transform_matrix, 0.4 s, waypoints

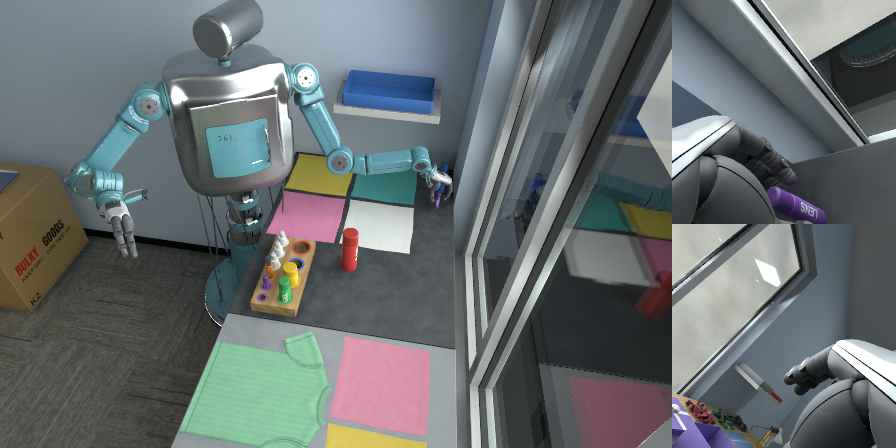R 558 -350 383, 74 7 -67, 66 6 74, 96, tips 15 -12 123, 21 106 124, 4 106 125. L 300 696 53, 0 0 -100, 0 -100 0, 34, tips 15 -22 124, 21 -71 125, 4 -71 125. Base. Camera 1444 -196 1193, -68 28 -68, 36 93 2
right matrix: -0.090 0.665 0.742 0.558 0.996 0.061 0.065 -0.350 -0.002 0.745 -0.668 0.383; gripper: 0.096; thumb: 0.015 -0.012 0.123; index: 0.021 0.106 0.124; middle: 0.004 0.106 0.125
left matrix: 1.000 0.000 -0.001 0.300 0.000 -1.000 0.002 0.696 -0.001 -0.002 -1.000 0.053; gripper: 0.034; thumb: 0.015 -0.022 0.124; index: 0.021 -0.071 0.125; middle: 0.004 -0.071 0.125
base: 0.000 0.000 0.000

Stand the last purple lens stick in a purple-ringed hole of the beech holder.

left matrix: 1.000 0.000 -0.001 0.300 0.000 -1.000 0.003 0.696 -0.001 -0.003 -1.000 0.052; gripper: 0.025; thumb: 0.015 -0.028 0.124; index: 0.021 -0.067 0.125; middle: 0.004 -0.066 0.125
